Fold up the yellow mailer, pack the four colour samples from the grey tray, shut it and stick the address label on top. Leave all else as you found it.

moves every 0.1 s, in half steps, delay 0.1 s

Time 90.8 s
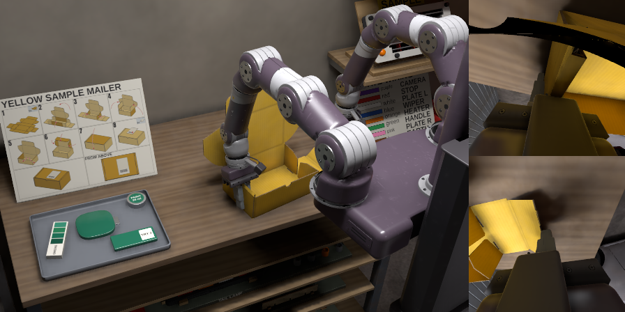C537 R593785647501600500583499556000e609668619 L517798586515596477583500555013e522679576

R468480476
R491492492
R519506511
R540524527
R550540534500500500500
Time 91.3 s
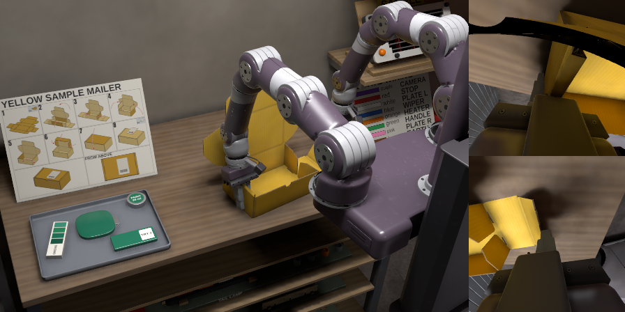C537 R591783646500600500583500556000e608664617 L517798586515596477583500555013e522679576

R544558528
R531568519
R511560505
R498542496
R490510490
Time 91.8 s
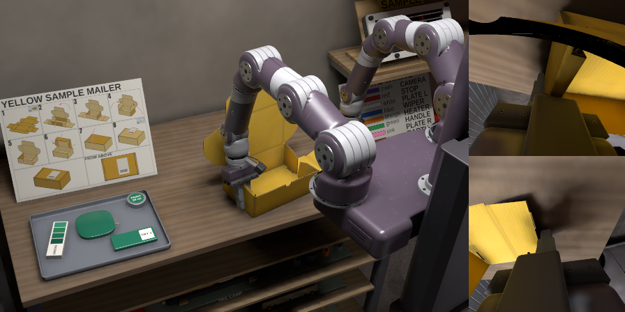C537 R598798651501600499583500556000e611678624 L517798587515596477583500555013e522678576

R487482491
R483468489
R482466488
R480464484
R476464481
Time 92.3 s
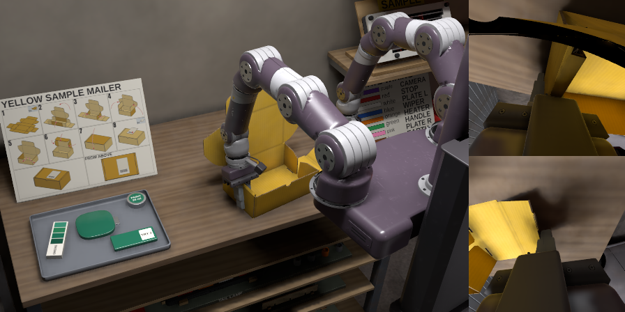C537 R594793648500600500583500556000e609674622 L517798587515596477583500556013e522679576

R471464478
R465462476
R460458473
R457454471
R454452468
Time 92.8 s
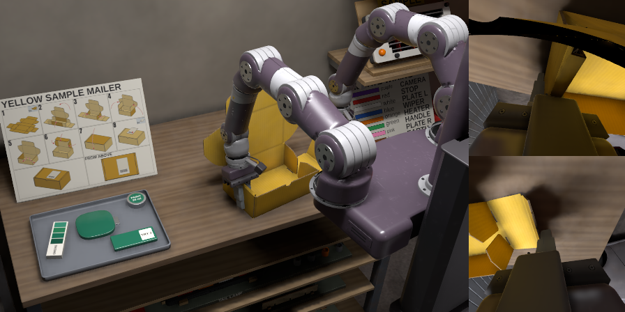C537 R586782642501600500583500556000e605665616 L517798587515596477583500556013e522679576

R452452467
R447456464
R445460463
R444462462
R442466461499500502510
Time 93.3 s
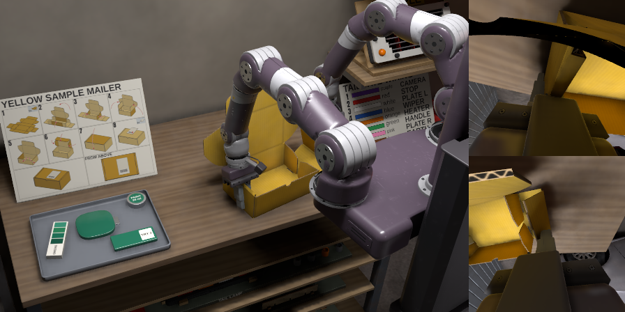C537 R572771633501600500583499556000e600656606 L517798587515596477583500556013e522679576

R444480462499500502508
R449496465500500500528
R457516471
R465528476499500502540
R478534483499500502530
